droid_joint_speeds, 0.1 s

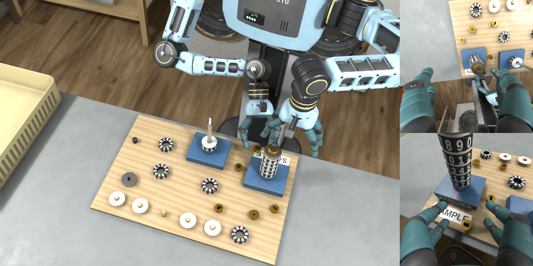R joints 37 13 -83 118 -3 -83 152, 380 108 65, 65 36 -67, 48 -88 0, 66, tips 19 -41 131, 19 41 131, -19 41 131, -19 -41 131. L joints 111 49 -96 100 -75 97 -38, 469 203 263, 0 0 -100, 0 -100 0, 112, tips 19 66 131, 19 -66 131, -19 -66 131, -19 66 131. Torso joints 732. Camera 1116 266 1111, -53 -26 -81, -44 90 0

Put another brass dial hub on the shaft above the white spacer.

[0.00, 0.00, 0.00, -0.01, 0.00, 0.01, 0.00, 0.41, 0.000, 0.000, 0.000, 0.000, 0.000, 0.000, 0.000, 0.000, 0.000, 0.000, 0.000, 0.000, 0.00, 0.00, 0.00, 0.00, 0.00, 0.00, 0.00, 0.00, 0.000, 0.000, 0.000, 0.000, 0.000, 0.000, 0.000, 0.000, 0.000, 0.000, 0.000, 0.000, 0.000]
